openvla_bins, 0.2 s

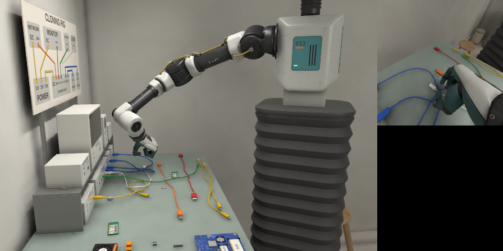R -199 132 1305, -33 77 54, 85 1 52, 10, tips 17 29 106, 18 64 108, 6 43 74, -10 40 66, -21 39 60. Base. Camera 470, 0 -98 -21

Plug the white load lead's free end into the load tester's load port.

132 130 139 129 131 115 25 128 128 128 128 128 128 128 128 128 128 128 128 128 128 128 128 128 128
